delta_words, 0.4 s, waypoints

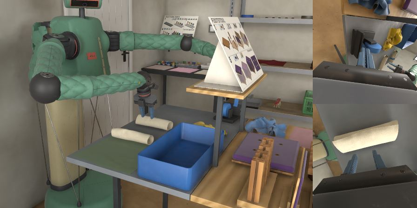R -38 511 1506, 13 97 22, 87 0 -49, 45. L 489 462 1730, -35 80 -49, -47 -60 -65, 2. Base. Camera 1385, 1 28 96, 100 -2 0

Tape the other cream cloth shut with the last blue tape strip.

R right 0 L left 10 up 3 near 13 tipaway 14 tipright 10 close 2 B500500500
